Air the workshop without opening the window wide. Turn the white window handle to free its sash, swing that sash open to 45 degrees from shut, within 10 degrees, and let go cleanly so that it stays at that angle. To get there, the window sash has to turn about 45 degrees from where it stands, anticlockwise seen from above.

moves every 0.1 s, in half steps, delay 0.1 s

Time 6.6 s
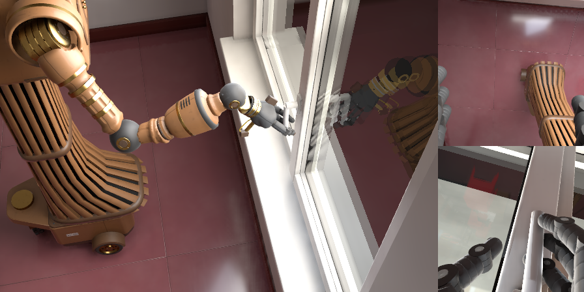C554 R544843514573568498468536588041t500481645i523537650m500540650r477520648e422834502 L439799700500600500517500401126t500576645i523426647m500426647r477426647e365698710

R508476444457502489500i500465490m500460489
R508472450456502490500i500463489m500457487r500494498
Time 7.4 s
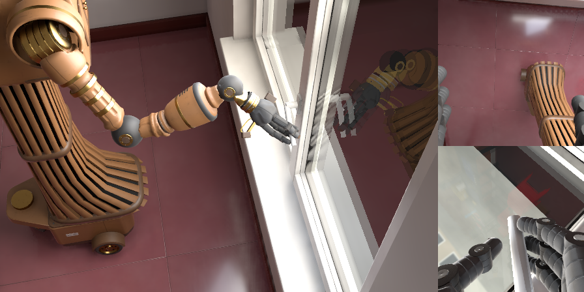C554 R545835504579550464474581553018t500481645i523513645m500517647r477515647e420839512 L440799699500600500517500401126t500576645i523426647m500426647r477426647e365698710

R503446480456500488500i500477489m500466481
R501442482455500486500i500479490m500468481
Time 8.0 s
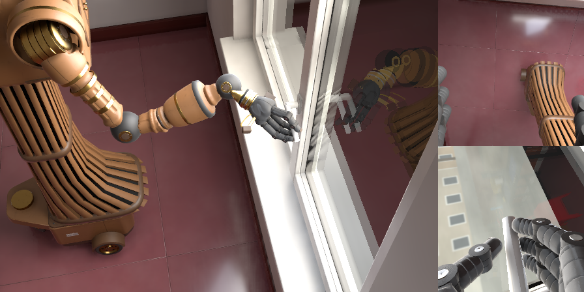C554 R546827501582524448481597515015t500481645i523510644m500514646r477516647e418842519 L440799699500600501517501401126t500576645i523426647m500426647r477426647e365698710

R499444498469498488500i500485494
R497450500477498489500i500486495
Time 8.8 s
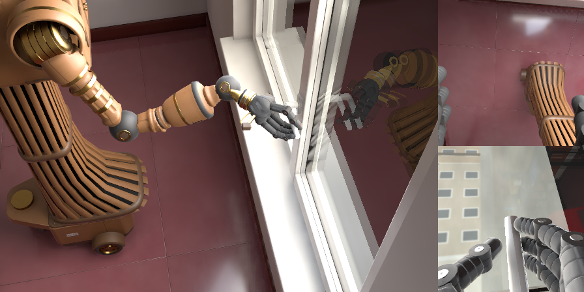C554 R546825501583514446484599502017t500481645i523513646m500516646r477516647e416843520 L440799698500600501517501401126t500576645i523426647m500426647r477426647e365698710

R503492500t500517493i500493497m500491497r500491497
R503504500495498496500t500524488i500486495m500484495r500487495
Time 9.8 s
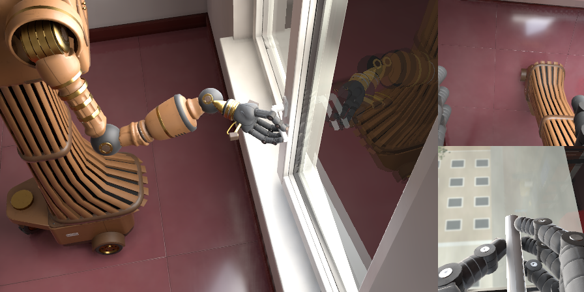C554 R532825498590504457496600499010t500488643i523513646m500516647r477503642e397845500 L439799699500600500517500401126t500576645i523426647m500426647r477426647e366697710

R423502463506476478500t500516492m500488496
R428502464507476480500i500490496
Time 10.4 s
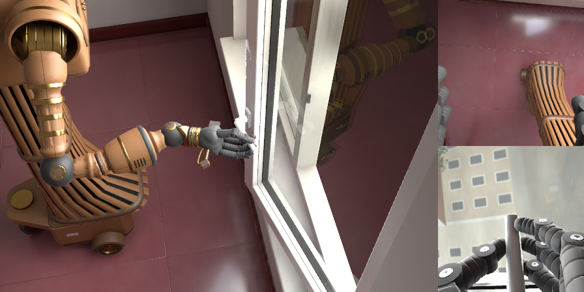C554 R510825487597485480517598509010t500488643i523513646m500516647r477504642e374821464 L439799699500600500517501401126t500576645i523426647m500426647r477426647e365698710

R444498462508480477500 L500500500
R439498458509478476500
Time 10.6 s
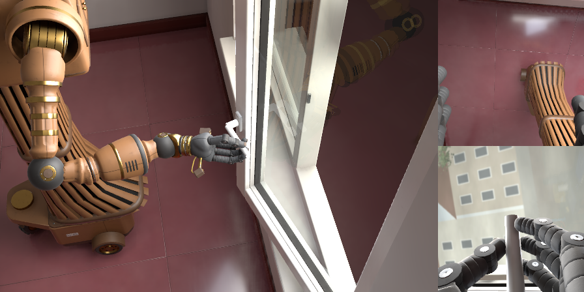C554 R504825483597479486523596513010t500488643i523513646m500516647r477505643e372810457 L439799699500600500517500401126t500576645i523426647m500426647r477426647e366698710

R436496453509476476500
R435496449511476474500
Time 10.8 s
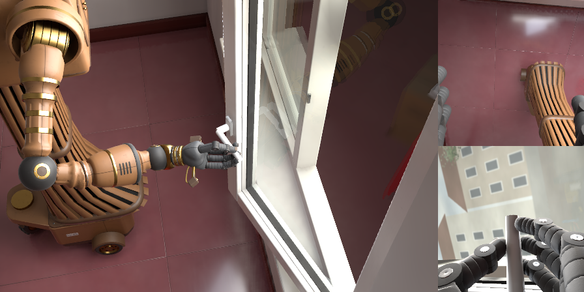C554 R497825479596471493529594519011t500488643i523513646m500516647r477506643e372799451 L439799699500600500517500401126t500576645i523426647m500426647r477426647e366698710

R435494446511476474500r500496498
R437494445512476476500e505456486
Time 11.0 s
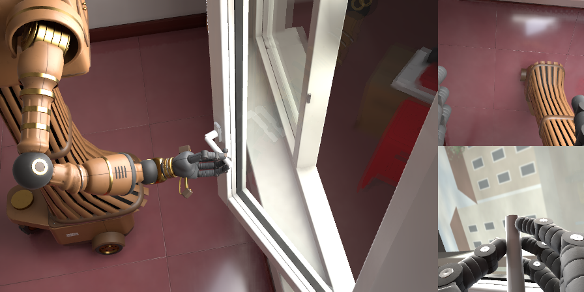C554 R490825473593464500535590527011t500488643i523514646m500517647r477507644e374791448 L439799699500600501517501401126t500576645i523426647m500426647r477426647e366698710

R440492445511476477500e496478495
R441492444509478478500i500490497r500494497e493490498
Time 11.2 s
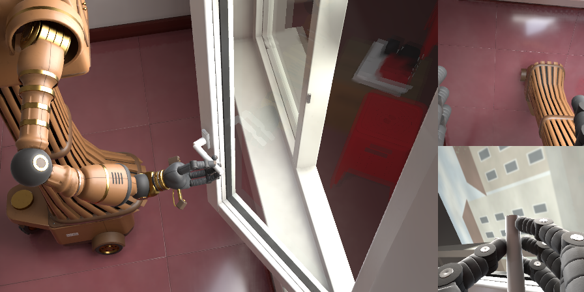C554 R483825467590457507539586534011t500488643i523514646m500517647r477508644e374787447 L439799699500600501517501401126t500576645i523426647m500426647r477426647e366697710

R445490446509480481500e492498499
R452490451508482484500m500486495r500491496e490504500
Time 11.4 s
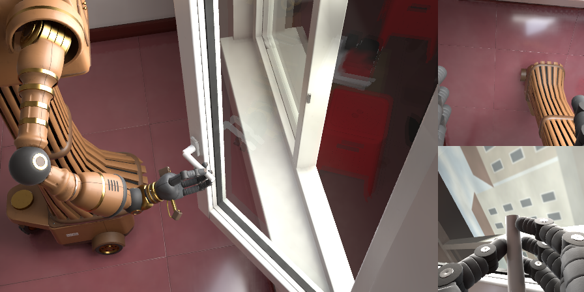C554 R477826461586451512541582540011t500489643i523514646m500517647r477509645e373786447 L439799698500600501517501401126t500576645i523426647m500426647r477426647e366698710

R458490457507484485500e486510505
R463488460506486488500e488512504
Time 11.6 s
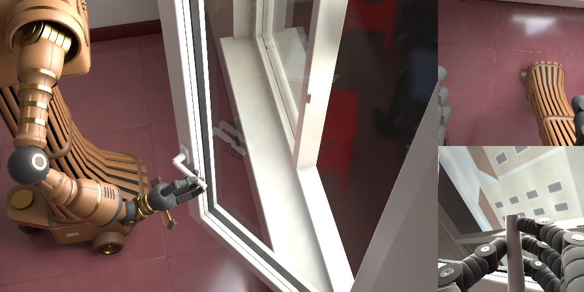C554 R472826455583447516542579546011t500489643i523514645m500517647r477509644e372787447 L439799698500600501517501401126t500576645i523426647m500426647r477426647e366698710

R467488465504488489500t500517491r500490495e486516505
R469488468504488489500e488522507
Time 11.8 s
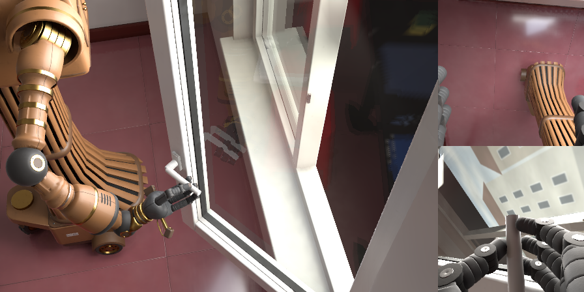C554 R468826450581445518541577549011t500489643i523514645m500517647r477508644e371788447 L440799698500600501517501401126t500576645i523426647m500426647r477426647e366697710

R474488472504490489500e490522507
R478488477503492490500
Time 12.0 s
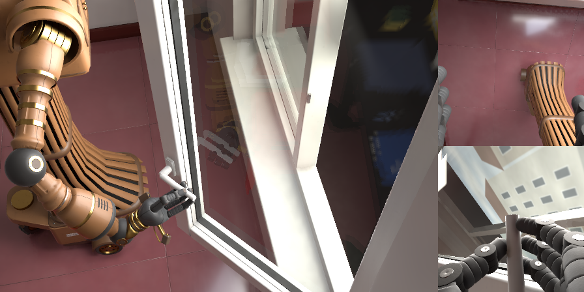C554 R466826446579442521541575553011t500489643i523514645m500517647r477508644e370790448 L440799698500600501517501401126t500576645i523426647m500426647r477426647e366697710

R480488483501492492500
R483488487
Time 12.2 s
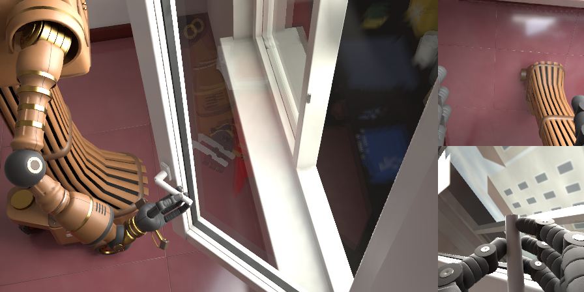C554 R464826443578441522540573555010t500489643i523514645m500517647r477508644e369792448 L439799698500600501517501401126t500576645i523426647m500426647r477426647e366697710

R487486492501496494500t500518491i500489499m500486495r500489495
R490486497t500518490i500490499
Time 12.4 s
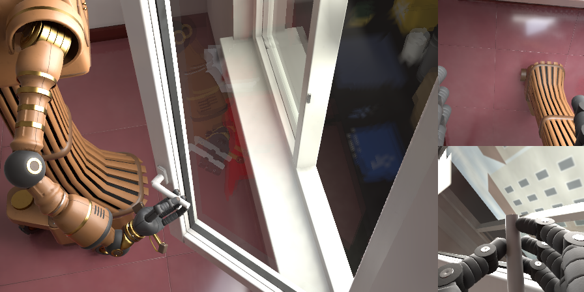C554 R462826441577440523540573556010t500489643i523514645m500517647r477508644e369792448 L440799698500600501517501401126t500576645i523426647m500426647r477426647e366697710

hold
Rt500517491i500487497r500490495
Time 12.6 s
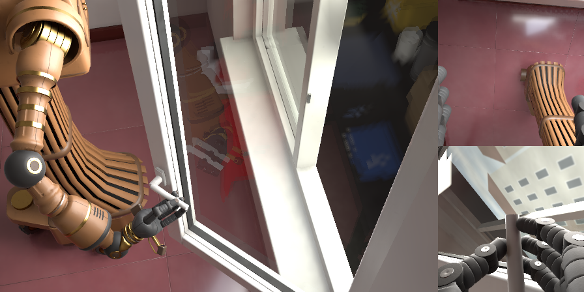C554 R462825441577440523540573556010t500489643i523516647m500516647r477507644e369792448 L440799698500600501517501401126t500576645i523426647m500426647r477426647e366697710

Rt500516492i500484496m500488496r500493496
Rt500514493i500481493r500497498
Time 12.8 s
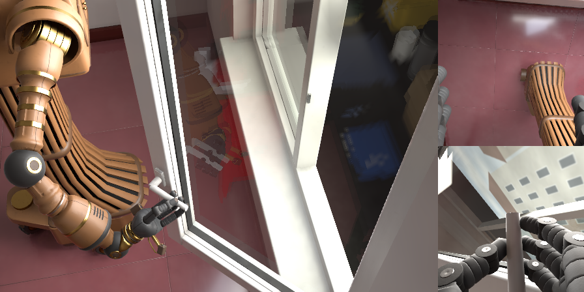C554 R462824442576439524540572556002t500492642i523518648m500512646r477501641e369791448 L439799699500600501517501401126t500576645i523426647m500426647r477426647e366697710

Rt500506497i500490497m500498500r500501501
R498508494t500498501i500504501m500504502r500502502
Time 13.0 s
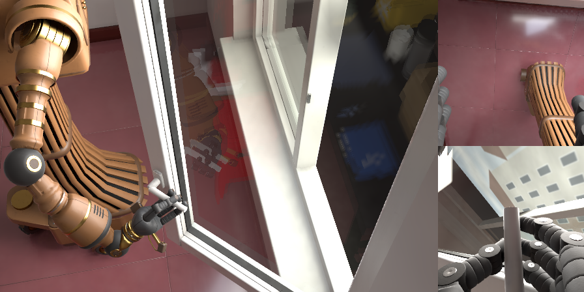C554 R461823442575439525540572556000t500495641i523510646m500508645r477499640e369791448 L439799699500600500517500401126t500576645i523426647m500426647r477426647e366697710

Rt500495501i500510502m500505501r500503501
R499506496500502500500t500495501i500512502m500506501r500504501
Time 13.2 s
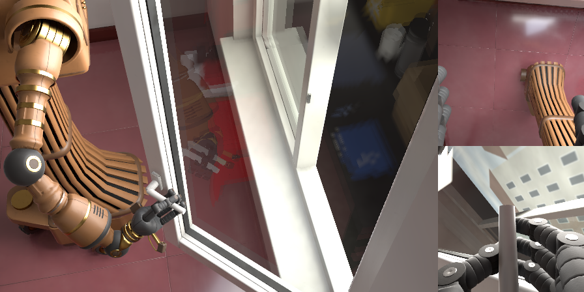C554 R461824442575439525541572556000t500492642i523511647m500510646r477501641e369792449 L439799699500600500517500401126t500576645i523426647m500426647r477426647e366697710

R499504496t500496500i500509501m500506500r500505500
R499504496t500493500i500508500m500508500r500511502
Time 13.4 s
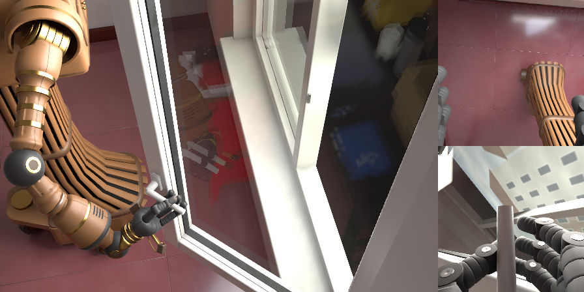C554 R461824441575438525541572556007t500489642i523519648m500514646r477503642e369793449 L439799699500600501517501401126t500576645i523426647m500426647r477426647e366697710

R499504496t500481501i500512499m500515500r500520503
R496504495t500469502i500518499m500521501r500524505
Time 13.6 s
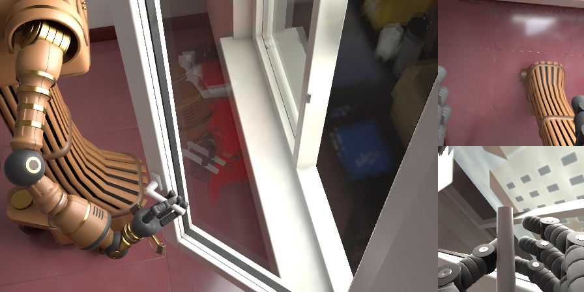C554 R461825441575439524541572556015t500485643i523523648m500518646r477509642e368794449 L439799699500600500517500401126t500576645i523426647m500426647r477426647e366697710

R495508494t500475501i500514499r500523503
R492514489t500486501m500511500r500517502
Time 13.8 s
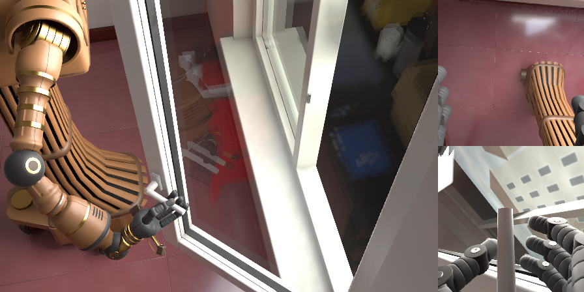C554 R461825440575438524541572556044t500469644i523533647m500530647r477524646e368795450 L439799699500600501517501401126t500576645i523426647m500426647r477426647e366697710

R486520481r500511501
R480530473r500506500
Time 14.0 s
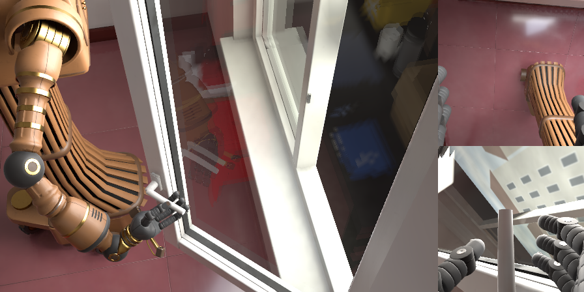C554 R460827439575438524541572556058t500461644i523538647m500537647r477534647e367798451 L439799699500600501517501401126t500576645i523426647m500426647r477426647e366697710

R475540463
R472546459501502502500
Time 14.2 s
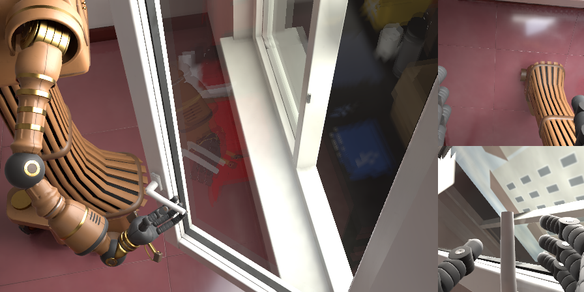C554 R457831436575438524541572556060t500460645i523539647m500538646r477537647e366805454 L439799699500600500517500401126t500576645i523426647m500426647r477426647e366697710

R470548460
R474542465i500499500
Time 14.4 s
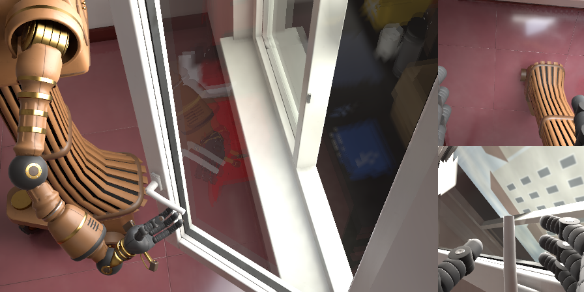C554 R454836431576439523541572556060t500460645i523539647m500538646r477538646e367811458 L439799699500600501517500401126t500576645i523426647m500426647r477426647e366697710

R481532474
R488520484
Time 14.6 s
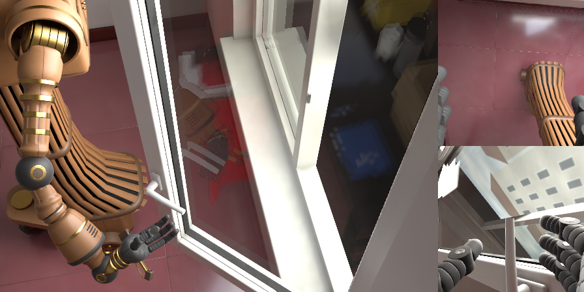C554 R451841427576439523541572556060t500460645i523538647m500538646r477538646e369816461 L439799699500600501517500401126t500576645i523426647m500426647r477426647e366697710

R493512490
R496504495
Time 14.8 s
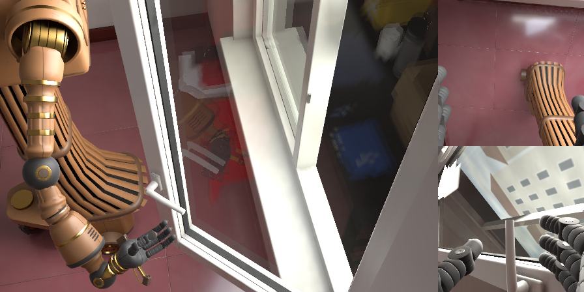C554 R450843426576439523541572556060t500460645i523538647m500538646r477538646e371818462 L439799699500600500517500401126t500576645i523426647m500426647r477426647e366697710

hold
hold
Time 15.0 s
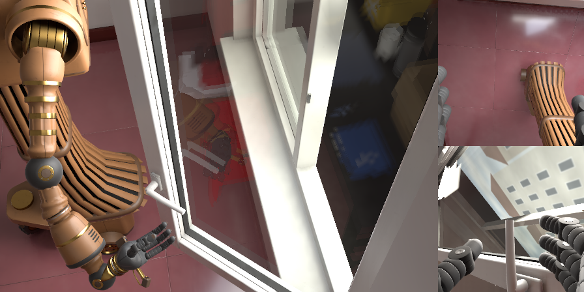C554 R450843425576439523541572556060t500460645i523538647m500538646r477538646e371818462 L439799699500600500517500401126t500576645i523426647m500426647r477426647e366697710

hold
hold
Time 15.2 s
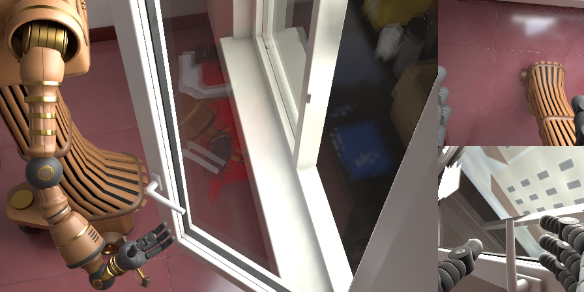C554 R450843425576439523541572556060t500460645i523538647m500538646r477538646e371818462 L439799699500600501517501401126t500576645i523426647m500426647r477426647e366697710

hold
hold
